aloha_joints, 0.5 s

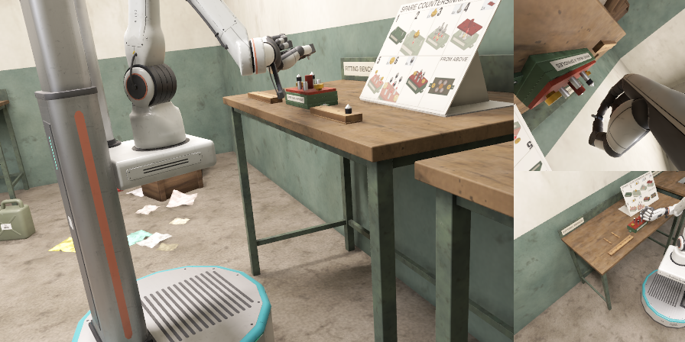R joints 60 3 141 54 110 76, 499 -183 1023, 98 -8 15, 11 97 -21, 2, tips 25 49 155, 26 82 157, 9 63 91, -14 59 82, -31 59 74. Torso joints 400. Base. Camera -375 -1227 1058, 50 82 -28, 83 -55 -11
[1.039, 0.045, 2.455, 0.938, 1.920, 1.331, 0.02, 0.025, 0.049, 0.155, 0.026, 0.082, 0.157, 0.009, 0.063, 0.091, -0.014, 0.059, 0.082, -0.031, 0.059, 0.074, 0.400, 0.000, 0.000, 0.000]

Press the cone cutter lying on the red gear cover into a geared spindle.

[1.044, 0.082, 2.506, 0.981, 2.021, 1.527, 0.00, 0.025, 0.052, 0.153, 0.027, 0.078, 0.156, 0.009, 0.063, 0.092, -0.015, 0.060, 0.081, -0.030, 0.059, 0.074, 0.400, 0.000, 0.000, 0.000]
